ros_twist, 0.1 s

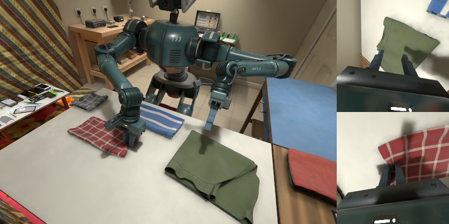R 556 59 774, 13 -5 -99, -3 -100 5, 14. L 450 329 896, 62 0 -79, -79 -2 -62, 51. Base. Camera 889 336 1275, -73 -27 -62, -40 91 7

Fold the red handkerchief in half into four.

right_twist: {linear: {x: -0.004, y: -0.014, z: 0.000}, angular: {x: -0.06, y: -0.03, z: -0.04}}
right_gripper: {position: 0.010}
left_twist: {linear: {x: 0.000, y: 0.000, z: 0.000}, angular: {x: 0.00, y: 0.00, z: 0.00}}
left_gripper: {position: 0.051}
cmd_vel: {linear: {x: 0.000, y: 0.000}, angular: {z: 0.00}}
